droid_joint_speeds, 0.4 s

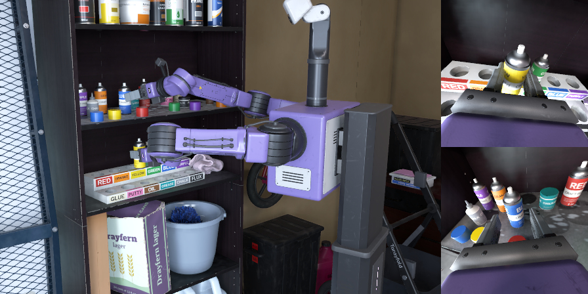R joints 97 -6 106 66 -7 93 41, 671 118 1220, 96 2 -28, 2 -100 0, 62. L joints 94 36 68 97 -19 49 95, 700 77 1002, 94 -29 -17, -29 -96 0, 41. Torso joints 727. Base. Camera -499 1412 1422, 52 -83 -22, -85 -53 0

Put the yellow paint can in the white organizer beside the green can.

[0.00, -0.29, 0.12, -0.74, 0.11, -0.53, 0.00, 0.34, -0.08, -0.30, 0.06, -0.55, 0.11, -0.28, 0.08, 0.67, 0.000, 0.000, 0.000, 0.000]
